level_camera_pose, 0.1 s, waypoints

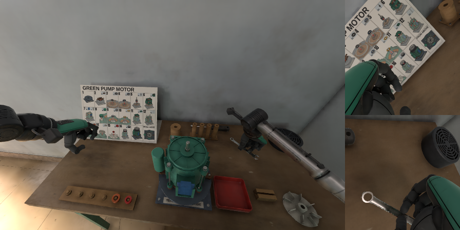R 323 501 354, -16 97 -15, 86 22 46, 0, tips 18 35 106, 19 54 107, 7 45 62, -11 41 101, -22 42 51. L -310 370 289, 0 100 0, -32 0 -95, 15, tips 17 -26 106, 18 -68 108, 6 -44 74, -10 -40 66, -21 -39 59. Base. Camera 566, -1 63 77, 100 1 0
R581625339484597485586522546000t500500500i500500500m500500500r500500500l500500500 L423593322500600500468500405015t500500500i500500500m500500500r500500500l500500500 B500500500

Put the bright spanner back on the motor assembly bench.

R579627341485598490595517525001t500505498i501496499l500499501 L422593322500600500467500406015t500500501
